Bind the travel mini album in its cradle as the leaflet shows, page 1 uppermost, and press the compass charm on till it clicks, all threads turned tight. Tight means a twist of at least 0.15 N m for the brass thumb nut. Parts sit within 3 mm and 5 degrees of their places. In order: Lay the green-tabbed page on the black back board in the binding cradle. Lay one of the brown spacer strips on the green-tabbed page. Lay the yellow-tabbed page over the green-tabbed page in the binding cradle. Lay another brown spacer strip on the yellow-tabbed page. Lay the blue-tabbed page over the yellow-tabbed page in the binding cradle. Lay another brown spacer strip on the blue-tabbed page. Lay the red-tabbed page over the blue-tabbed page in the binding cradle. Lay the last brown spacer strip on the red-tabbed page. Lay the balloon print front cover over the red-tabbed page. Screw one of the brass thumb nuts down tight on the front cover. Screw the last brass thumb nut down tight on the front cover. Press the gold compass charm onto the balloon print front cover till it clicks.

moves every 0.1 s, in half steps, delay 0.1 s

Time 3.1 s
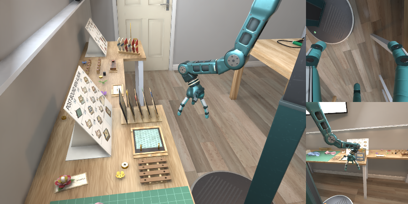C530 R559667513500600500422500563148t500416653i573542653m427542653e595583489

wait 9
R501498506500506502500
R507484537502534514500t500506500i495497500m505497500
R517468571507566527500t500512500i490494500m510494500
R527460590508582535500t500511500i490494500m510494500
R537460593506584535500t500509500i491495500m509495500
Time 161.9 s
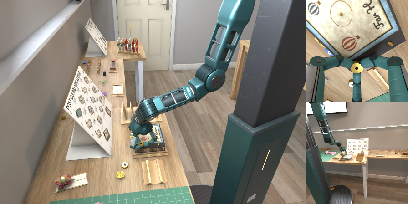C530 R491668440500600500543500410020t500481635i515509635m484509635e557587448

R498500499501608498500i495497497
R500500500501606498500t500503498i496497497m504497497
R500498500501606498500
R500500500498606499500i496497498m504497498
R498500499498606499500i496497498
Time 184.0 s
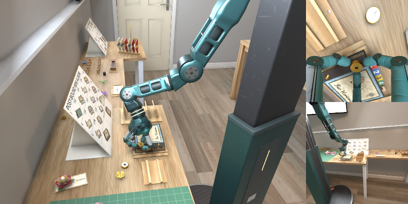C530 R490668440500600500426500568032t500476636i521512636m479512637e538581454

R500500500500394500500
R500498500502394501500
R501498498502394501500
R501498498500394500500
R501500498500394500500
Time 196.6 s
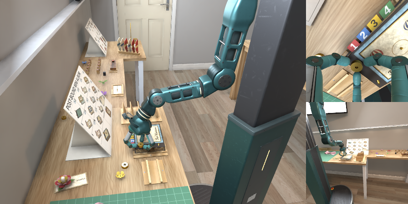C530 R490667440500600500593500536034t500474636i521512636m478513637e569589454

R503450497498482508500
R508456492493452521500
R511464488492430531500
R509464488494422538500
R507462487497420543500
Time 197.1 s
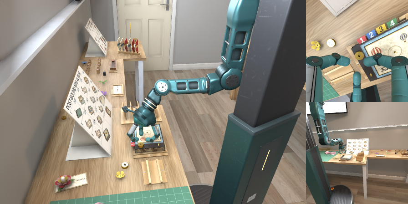C530 R492655438484599493573516567034t500474636i522512636m478513637e577589455

R507462487502422546500
R507462487506422549500
R507462487510424550500
R507462487515428552500
R507464487519430555500
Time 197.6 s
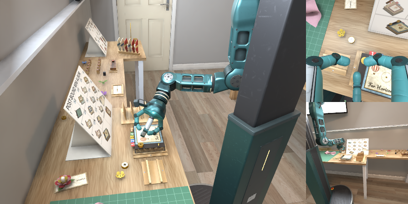C530 R493645434454586476501528596034t500474636i522512636m478513637e584589453

R509464488522432557500
R509464488526438558500
R509464488529442561500
R507464487533444564500
R509464488534450567500
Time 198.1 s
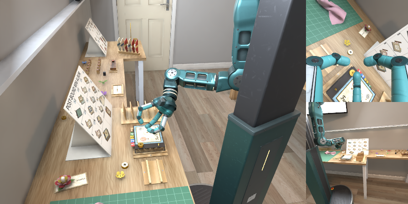C530 R495634430432561460442488581034t500474636i522512636m478513637e587588451

R507462487536454569500
R507470489530464558500
R504484493517482531500
hold
hold
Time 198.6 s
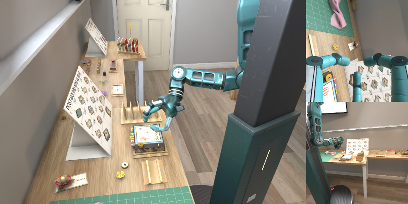C530 R497627428423539450437444554034t500474636i522512636m478513637e594587450

R499500502500500500500
hold
R500500500
B499500497
B497500486
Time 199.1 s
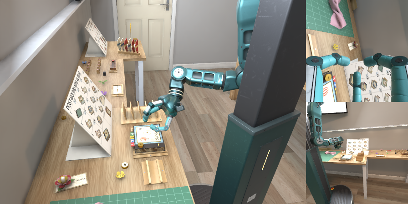C530 R497627428423539450437444553034t500474636i522512636m478513637e594587450

B493500469
R500498500 B490500452
B487501440
B485501432
R502500500 B484501430
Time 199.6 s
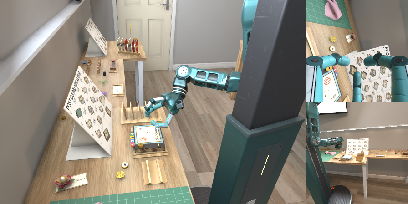C530 R498627437416539462446444563034t500474636i522512636m478513637e597587445

B485501434
B487501441
B490501453
B493500468
R498500500 B497500487
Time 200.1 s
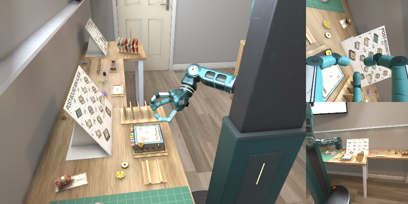C530 R503627449410539481461444573034t500474636i522512636m478513637e601587435

hold
hold
hold
hold
hold
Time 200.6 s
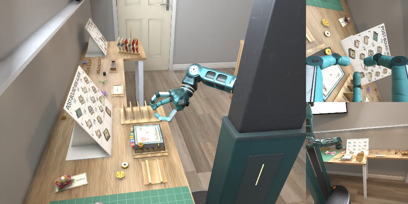C530 R503627450410539482461444573034t500474636i522512636m478513637e601587434

B502500497
B508500488
B519500474
B529499460
B538498447
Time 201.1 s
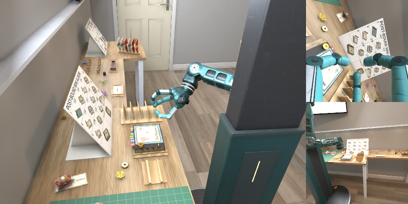C530 R504627458409539487465443575034t500474636i522512636m478513637e601587437

R502500510 B546497437
B552497431
B554496427
B556496424
B555496426
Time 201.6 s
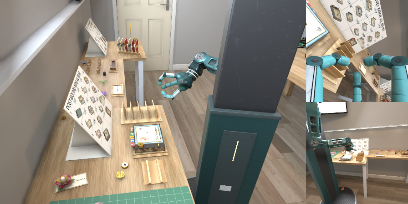C530 R514627504408539509484444581034t500474636i522512636m478513637e603587458

B552497431
B547497437
B540498446
B532498457
B522499470
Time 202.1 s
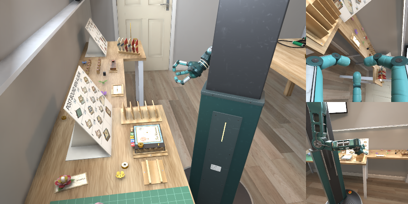C530 R535627545413539530504444583034t500474636i522512636m478513637e610587479

R496500495 B511499485
hold
R495500494
hold
hold
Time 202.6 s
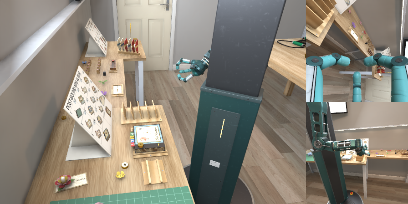C530 R538627550414539534507444582034t500474636i522512636m478513637e613587484

hold
hold
hold
hold
hold
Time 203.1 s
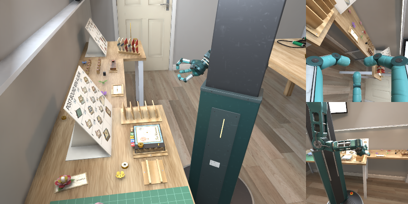C530 R539627550414539534507444582034t500474636i522512636m478513637e613587484

B502500503
B505500508
B509500514
B513500519
B517500525
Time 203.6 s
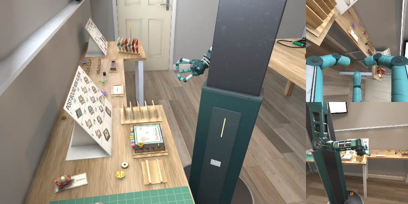C530 R538627551414539532505444582034t500474636i522512636m478513637e614587486

B520501531
B523501537
R500500500 B527501540
B531501544
B534502550
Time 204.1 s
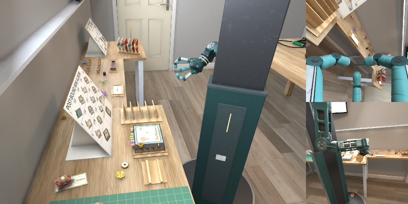C530 R536627555410539522496444582034t500474636i522512636m478513637e618587498

R499500503 B536502556
B539503558
B543503561
B545503564
B548504568
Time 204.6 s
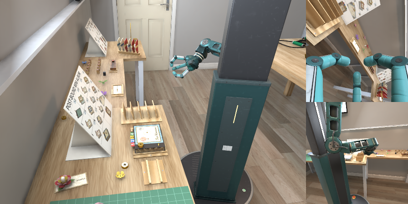C530 R530627560408539503479444580034t500474636i521512636m478513637e622587520

B550504571
B552504572
B554505575
B556505578
B558505579
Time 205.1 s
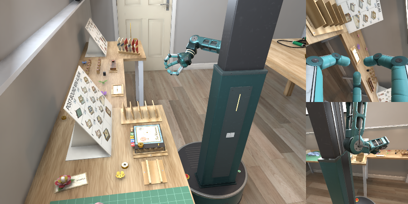C530 R521627565411539478458444571034t500474636i522512636m478513637e620587551

R498502500 B559505580
B561505583
B562506584
R498500500 B562506585
B562506585
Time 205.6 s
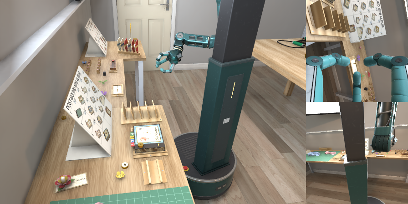C530 R509627568422539451438444555034t500474636i522512636m478513637e608587585

B563506586
B564506587
B563506586
B563506586
B562506585
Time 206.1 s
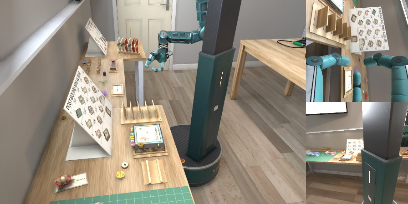C530 R496627567441539429424444532034t500474636i522512636m478513637e585587615

B562506584
B561506583
B560505581
B559505579
B557505577
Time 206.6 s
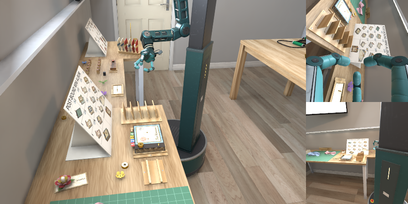C530 R484627563467539414418444506034t500474636i522512636m478513637e553587636

B555505574
B554504571
B552504567
B549504564
B547503561
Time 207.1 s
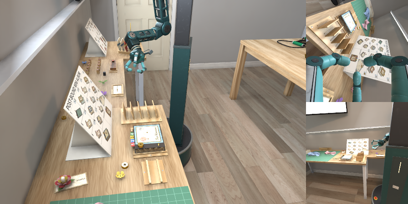C530 R476627555493539408419444483034t500474636i522512636m478513637e520587645

B544503557
B541503554
B538502549
B536502543
R500500500 B533501540
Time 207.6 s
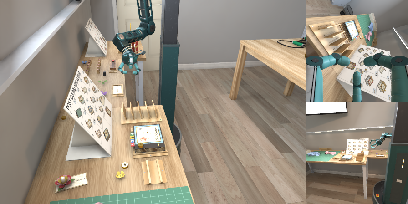C530 R471627548513539409425444465034t500474636i522512636m478513637e494587646

B530501537
B526501532
B523501528
B520501523
B516500519
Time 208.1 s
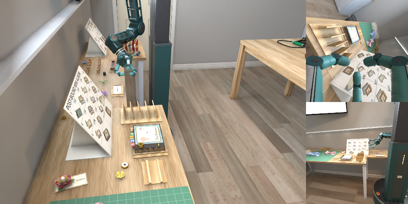C530 R468627543526539412431444455034t500474636i522512636m478513637e476587642

B512500515
B509500512
B505500508
R500500500
hold
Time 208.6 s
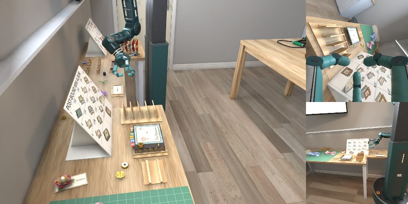C530 R466627541529539413432444452034t500474636i522512636m478513637e469587641

hold
B500500500
hold
R498498500e500510502
Re500518502
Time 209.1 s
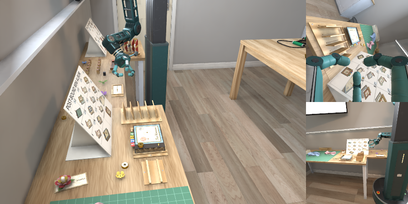C530 R466627541529539413432444452034t500474636i522512636m478513637e469587640

Re500524502
Re500528502
Re500532502
Re500536500
Re500540500
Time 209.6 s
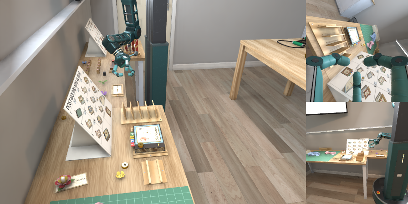C530 R466627541529539413432444452034t500474636i522512636m478513637e470593641

Re498544498
Re498544496
Re496544494
Re496544494
Re496544492
